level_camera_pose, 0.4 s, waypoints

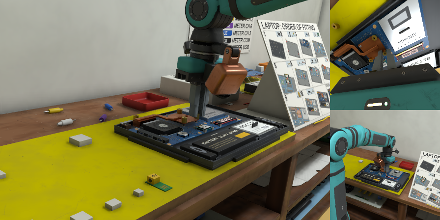R 96 230 854, 0 100 0, 83 0 55, 11. Camera 1086, 3 27 96, 100 -10 0
R524557463500600500583500555011

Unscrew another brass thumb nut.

R524558463500600500583500555026
